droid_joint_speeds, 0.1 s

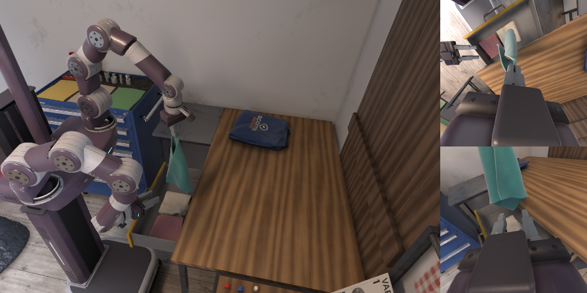R joints -10 69 42 104 -49 -99 -26, 327 25 946, 49 84 -24, 86 -50 -1, 35. L joints -6 1 31 98 -7 54 152, 394 179 1182, -6 11 -99, 62 78 5, 3. Torso joints 852. Base. Camera 720 -683 1865, -12 76 -64, 98 19 3

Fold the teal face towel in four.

[0.00, 0.00, 0.00, 0.00, 0.00, 0.00, 0.00, 0.63, 0.00, 0.00, 0.00, 0.00, 0.00, 0.00, 0.00, 0.98, 0.000, 0.000, 0.000, 0.00]
